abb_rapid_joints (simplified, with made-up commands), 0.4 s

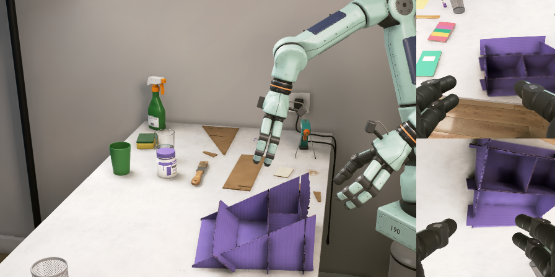R joints 18 -4 4 114 -32 56 -78, 496 -407 972, 33 2 -95, 54 82 20, 85, tips 0 -54 176, 15 53 178, -15 53 178. L joints -89 17 -51 127 -22 11 105, 493 -90 991, 57 -42 -71, -59 -81 0, 84, tips 0 54 177, 15 -53 178, -15 -53 178. Torso joints 353. Camera 1435 824 1593, -49 -80 -35, -85 53 -1
T_ROB_R: MoveAbsJ [17.6,-4.4,4.1,113.8,-32.1,56.4,-78.0], v10, fine, tool0;
T_ROB_R: g_MoveTo 84.8;
T_ROB_R: Set_thumb [0.0,-54.4,176.5];
T_ROB_R: Set_index [15.2,53.2,177.9];
T_ROB_R: Set_middle [-15.2,52.8,178.1];
T_ROB_L: MoveAbsJ [-88.6,17.1,-50.9,127.2,-21.7,11.1,105.4], v10, fine, tool0;
T_ROB_L: g_MoveTo 84.4;
T_ROB_L: Set_thumb [0.0,54.1,176.7];
T_ROB_L: Set_index [15.2,-52.8,178.2];
T_ROB_L: Set_middle [-15.2,-52.8,178.2];
Set_torso [353.0];

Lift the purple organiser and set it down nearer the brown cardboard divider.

Stop;
